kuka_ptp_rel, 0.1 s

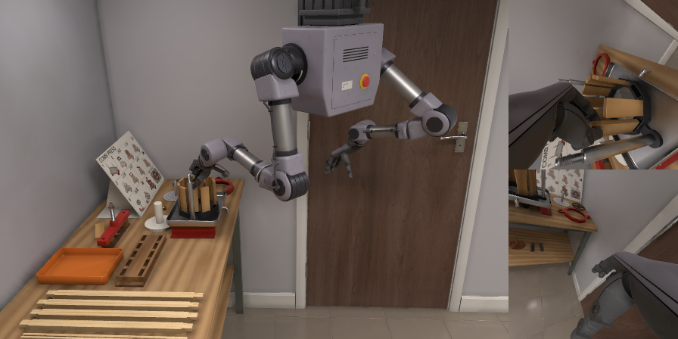R joints -57 12 136 10 -46 8, 162 -270 145, -9 14 -99, 100 2 -9, 96, tips 15 -12 123, 26 105 124, 5 106 125, -16 106 122, -40 102 103. L joints -19 2 124 9 -57 -59, 409 288 186, 41 41 -81, -68 73 2, 5, tips 15 -33 124, 21 -54 126, 5 -53 125, -12 -42 56, -28 -39 51. Torso joints 785. Base. Camera -872 1087 815, 71 -61 -36, -66 -75 -3

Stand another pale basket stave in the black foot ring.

R: PTP_REL {A1 -0.01, A2 0.05, A3 0.00, A4 -0.01, A5 0.01, A6 0.05}
L: PTP_REL {A1 0.01, A2 0.01, A3 -0.34, A4 0.11, A5 0.23, A6 -0.12}
L: GRIP(0.0)
